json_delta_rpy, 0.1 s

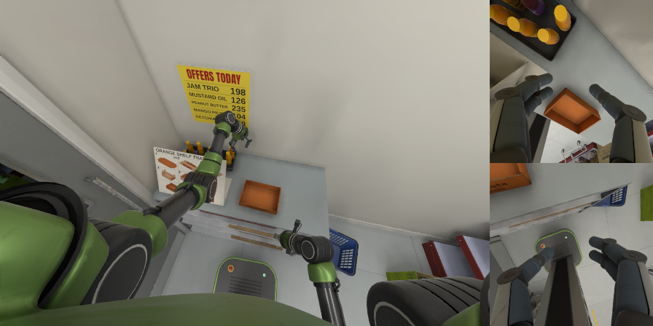R 264 -158 161, 15 -15 -98, -25 -96 11, 53, tips 0 -36 145, 12 34 147, -12 34 147. L 721 137 219, 0 0 -100, 50 -87 0, 55, tips 0 36 145, 12 -36 147, -12 -36 147. Base. Camera 104 12 948, 57 9 -82, 16 -99 0

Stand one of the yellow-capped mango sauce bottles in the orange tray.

{"right": {"position": {"x": 0.0, "y": 0.4, "z": 0.1}, "grip": 0.43}, "left": {"position": {"x": 0.0, "y": 0.4, "z": -0.1}, "grip": 0.43}, "base": {"forward": 3.2, "left": 25.5, "turn_left": -0.6}}
